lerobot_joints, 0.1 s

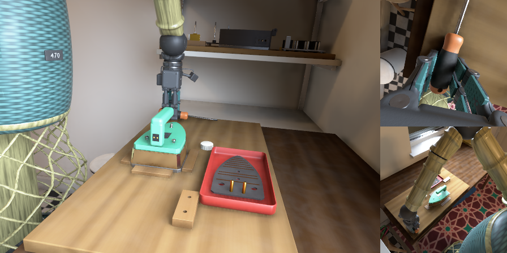R joints 131 -12 51 116 -58 -36 84, 462 222 40, 0 0 -100, 22 -97 0, 32. Torso joints 548. Camera 798 -593 280, -29 90 -31, 94 32 5
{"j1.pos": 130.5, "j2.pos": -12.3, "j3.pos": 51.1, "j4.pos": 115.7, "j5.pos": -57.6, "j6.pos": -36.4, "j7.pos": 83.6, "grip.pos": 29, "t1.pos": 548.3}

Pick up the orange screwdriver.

{"j1.pos": 131.5, "j2.pos": -10.5, "j3.pos": 52.6, "j4.pos": 116.1, "j5.pos": -55.7, "j6.pos": -38.4, "j7.pos": 81.9, "grip.pos": 0, "t1.pos": 548.4}
